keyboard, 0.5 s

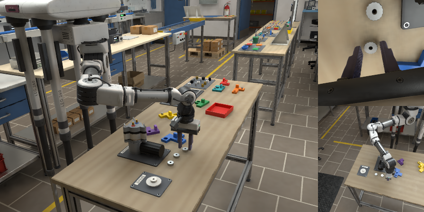R 87 601 997, -2 100 0, -92 -1 39, 33. Base. Camera 628, -1 39 92, 100 4 0

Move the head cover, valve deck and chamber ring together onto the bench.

> a61 r81 w2 e33 z43
